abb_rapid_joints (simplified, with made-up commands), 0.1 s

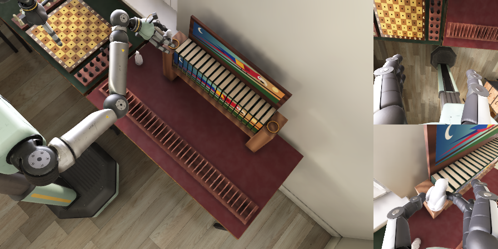R joints 70 2 -59 59 14 -96 147, 817 -111 390, 63 -53 -57, -59 -80 10, 35, tips 0 -28 145, 23 78 145, 0 25 146, -23 78 145. L joints 154 34 -123 114 -78 49 -109, 434 192 507, 0 0 -100, 0 -100 0, 126, tips 0 76 145, 23 -74 147, 0 -74 147, -23 -74 147. Torso joints 819. Base. Camera 240 -662 1552, 26 16 -95, 67 -74 6
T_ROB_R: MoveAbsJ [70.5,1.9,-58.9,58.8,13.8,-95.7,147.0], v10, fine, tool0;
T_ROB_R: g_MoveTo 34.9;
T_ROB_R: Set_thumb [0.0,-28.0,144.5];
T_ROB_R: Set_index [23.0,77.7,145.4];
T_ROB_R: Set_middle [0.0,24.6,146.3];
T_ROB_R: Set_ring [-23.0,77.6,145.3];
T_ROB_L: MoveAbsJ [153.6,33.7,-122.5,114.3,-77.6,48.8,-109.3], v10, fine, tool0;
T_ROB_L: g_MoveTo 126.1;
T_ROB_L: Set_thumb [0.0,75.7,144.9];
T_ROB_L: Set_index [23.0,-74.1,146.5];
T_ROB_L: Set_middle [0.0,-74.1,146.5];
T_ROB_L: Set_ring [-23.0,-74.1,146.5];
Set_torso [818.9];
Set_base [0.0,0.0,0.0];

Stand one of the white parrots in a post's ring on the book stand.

T_ROB_R: MoveAbsJ [71.5,0.2,-57.1,52.6,13.0,-90.9,146.0], v300, fine, tool0;
T_ROB_R: g_MoveTo 20.1;
T_ROB_R: Set_thumb [0.0,-7.7,137.8];
T_ROB_R: Set_index [23.0,77.4,145.5];
T_ROB_R: Set_middle [0.0,-7.3,133.2];
T_ROB_R: Set_ring [-23.0,77.5,145.4];
T_ROB_L: MoveAbsJ [153.7,33.8,-122.5,114.4,-77.6,48.8,-109.3], v10, fine, tool0;
Set_base [0.1,0.0,0.0];
